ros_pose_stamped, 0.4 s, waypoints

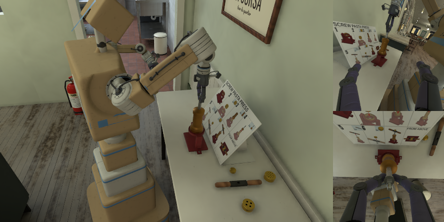R 416 -183 296, 0 0 -100, -35 -94 0, 9, tips 0 -12 146, 0 14 146. L 386 180 256, -2 -98 -18, -94 -4 33, 126, tips 0 75 146, 0 -74 147. Base. Camera -142 -889 886, 37 71 -60, 89 -46 0
right_pose: {position: {x: 0.4155, y: -0.1833, z: 0.2963}, orientation: {x: 0.984, y: -0.176, z: 0.001, w: 0.002}}
right_gripper: {position: 0.0094}
right_thumb: {thumb_x: 0.0000, thumb_y: -0.0119, thumb_z: 0.1459}
right_index: {index_x: 0.0000, index_y: 0.0140, index_z: 0.1461}
left_pose: {position: {x: 0.3863, y: 0.1801, z: 0.2561}, orientation: {x: 0.623, y: -0.448, z: 0.366, w: 0.527}}
left_gripper: {position: 0.1261}
left_thumb: {thumb_x: 0.0000, thumb_y: 0.0746, thumb_z: 0.1460}
left_index: {index_x: 0.0000, index_y: -0.0741, index_z: 0.1465}
base: {forward: 0.0000, left: 0.0000, turn_left: 0.000}

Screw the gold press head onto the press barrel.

right_pose: {position: {x: 0.4153, y: -0.1832, z: 0.2925}, orientation: {x: 0.984, y: -0.181, z: -0.002, w: 0.000}}
right_gripper: {position: 0.0000}
right_thumb: {thumb_x: 0.0000, thumb_y: 0.0106, thumb_z: 0.1340}
right_index: {index_x: 0.0000, index_y: -0.0180, index_z: 0.1272}
left_pose: {position: {x: 0.3863, y: 0.1807, z: 0.2559}, orientation: {x: 0.623, y: -0.448, z: 0.366, w: 0.526}}
